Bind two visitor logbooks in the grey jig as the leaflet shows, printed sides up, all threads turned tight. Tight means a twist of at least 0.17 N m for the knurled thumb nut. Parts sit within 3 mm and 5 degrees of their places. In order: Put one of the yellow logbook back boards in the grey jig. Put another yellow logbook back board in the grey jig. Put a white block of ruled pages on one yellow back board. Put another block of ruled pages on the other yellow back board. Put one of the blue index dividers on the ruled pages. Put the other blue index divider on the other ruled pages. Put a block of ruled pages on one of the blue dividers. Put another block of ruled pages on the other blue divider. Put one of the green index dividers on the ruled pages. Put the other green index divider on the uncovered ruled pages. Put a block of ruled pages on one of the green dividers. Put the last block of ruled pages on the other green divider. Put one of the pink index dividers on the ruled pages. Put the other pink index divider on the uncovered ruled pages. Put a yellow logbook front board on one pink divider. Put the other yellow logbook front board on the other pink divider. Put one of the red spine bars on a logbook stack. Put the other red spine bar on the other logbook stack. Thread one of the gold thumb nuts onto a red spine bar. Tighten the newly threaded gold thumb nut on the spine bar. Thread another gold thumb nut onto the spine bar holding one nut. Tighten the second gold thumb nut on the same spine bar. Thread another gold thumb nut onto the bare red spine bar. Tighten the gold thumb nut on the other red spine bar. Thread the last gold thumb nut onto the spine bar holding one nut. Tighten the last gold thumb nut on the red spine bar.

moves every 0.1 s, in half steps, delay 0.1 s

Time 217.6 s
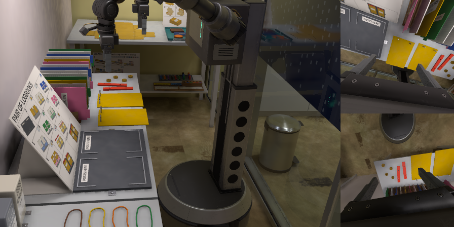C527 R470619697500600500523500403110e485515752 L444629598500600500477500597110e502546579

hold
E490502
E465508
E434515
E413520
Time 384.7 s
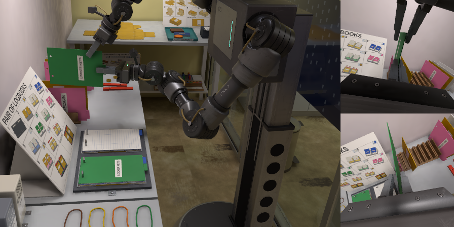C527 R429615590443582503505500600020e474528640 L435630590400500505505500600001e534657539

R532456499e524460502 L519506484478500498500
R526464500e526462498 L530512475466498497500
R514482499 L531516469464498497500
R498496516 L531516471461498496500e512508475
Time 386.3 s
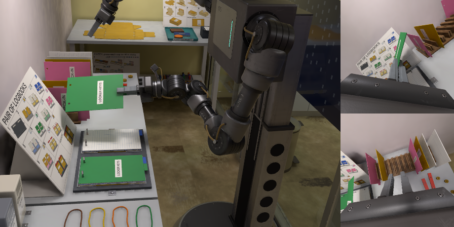C527 R418611645443582497494500600020e481535702 L459645568401510493505586552001e560668529

R471508597500494500500 L537556468464498497500
R471506597500494500500 L535558470462498498500
R471508595500496500500e534546565 L534558475462498498500
R475512591500496502500e532548557 L534560475463496495500e551504487
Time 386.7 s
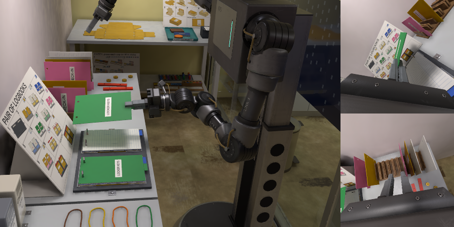C527 R411613668444582494490500599020e488545718 L468659561401509489507597522001e569669521

R476520583500494502500 L532560475463496495500e554504493
R479530570 L526554479470498497500e539500490
R484546560500498500500 L517548488482500500500
R486562542 L508534495
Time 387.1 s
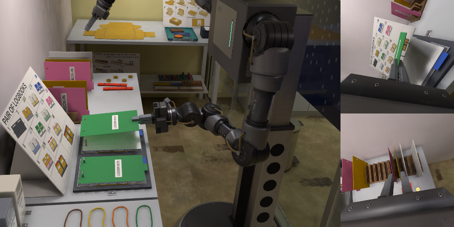C527 R407618683443582492487500599020e493553726 L473669558401509485509600502001e578669519

R491584527 L502518498
R495596513e495556509
R500600504
R502582500
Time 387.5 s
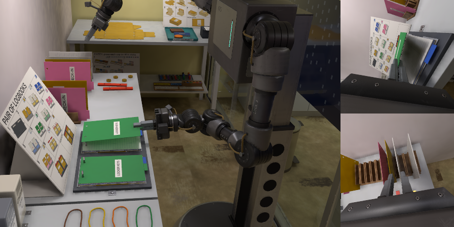C527 R405636688444582492487500599020e492563728 L473672557401509485509600501001e578670519

R502542498 L500500498
hold
hold
R502498500
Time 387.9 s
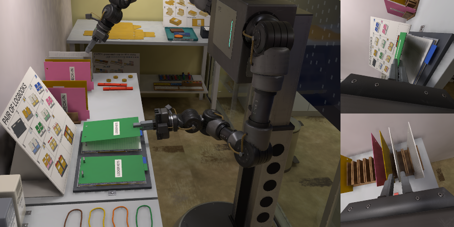C527 R405645688443582493487500599020e491566728 L473673557401509485509600501001e578670519

hold
hold
hold
hold
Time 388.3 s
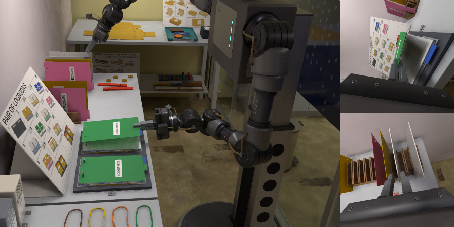C527 R405645688443582492487500599020e491566728 L473672557401509485509600501001e578670519

R486520497 L502504500
R472540497 L502510500498498498500
R465550495 L500514500
R470544497 L498512500
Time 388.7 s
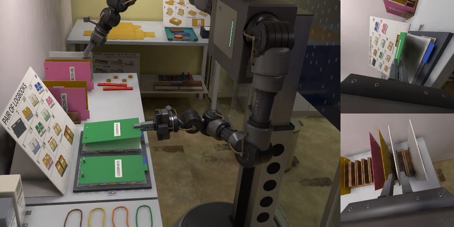C527 R400651687443582493487500599020e487569724 L473674557402509484509600501001e578670520

R478532496 L500508500
R486522497 L502506500
R494512499 L502506500
R498504500500500500480 L502508500
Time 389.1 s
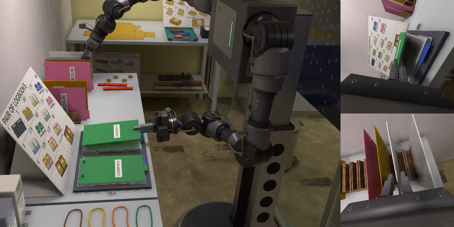C527 R397657687443582492487500599020e484572721 L473676557402509484509600501001e578670520

L502512498
L500514498
L500510500
L500506502
